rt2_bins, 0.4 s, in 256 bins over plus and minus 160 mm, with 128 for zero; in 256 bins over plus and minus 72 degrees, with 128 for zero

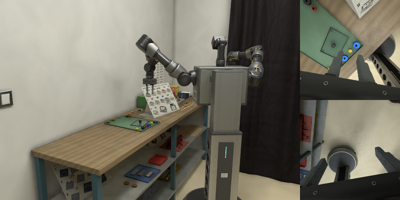R 568 -271 257, 0 0 -100, 0 -100 0, 110. L 285 505 251, 0 0 -100, -11 -99 0, 32. Base. Camera -1741 555 612, 98 -2 -20, -3 -100 0

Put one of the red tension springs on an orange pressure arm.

0 128 127 128 128 128 128 0 128 127 128 128 128 128 182 81 125 143
